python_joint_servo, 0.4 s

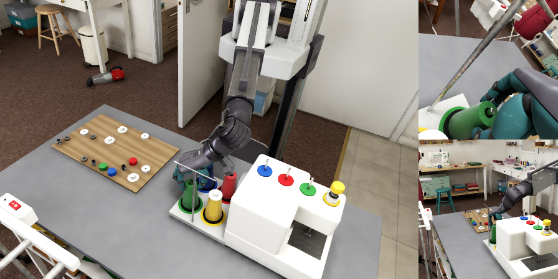R joints -24 79 191 -38 -75 87, 728 182 112, -1 -2 -100, 58 -82 1, 35, tips 15 19 122, 24 69 123, 6 68 123, -8 29 64, -18 31 56. Torso joints 694. Base. Camera 1201 523 798, -65 -39 -65, -56 82 6
arm.servo_j([-0.415, 1.387, 0.191, -0.667, -1.317, 1.512])
arm.gripper.move(0.035)
arm.move_thumb(0.015, 0.019, 0.122)
arm.move_index(0.024, 0.069, 0.123)
arm.move_middle(0.006, 0.068, 0.123)
arm.move_ring(-0.008, 0.029, 0.064)
arm.move_little(-0.018, 0.031, 0.056)
torso.move(0.694)
base.move(0.000, 0.000, 0.000)

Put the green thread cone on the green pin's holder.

arm.servo_j([-0.413, 1.438, 0.183, -0.659, -1.340, 1.456])
arm.gripper.move(0.043)
arm.move_thumb(0.015, 0.013, 0.122)
arm.move_index(0.024, 0.074, 0.123)
arm.move_middle(0.006, 0.075, 0.123)
arm.move_ring(-0.008, 0.029, 0.065)
arm.move_little(-0.017, 0.031, 0.058)
